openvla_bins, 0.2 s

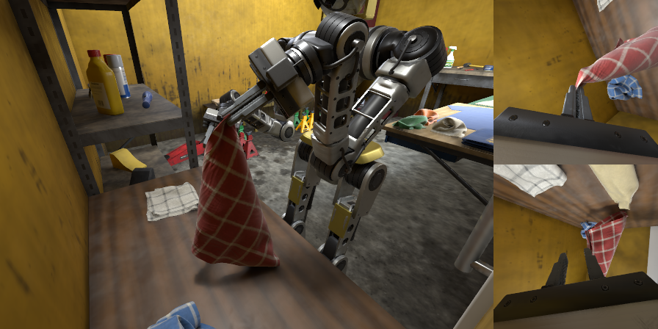R -97 -55 674, -21 77 -60, 96 29 4, 32. L -25 -79 382, -82 56 9, 57 82 3, 2. Base. Camera 1269, -2 -89 -46

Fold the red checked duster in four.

130 128 123 119 131 115 74 123 115 123 151 111 131 0 128 128 128
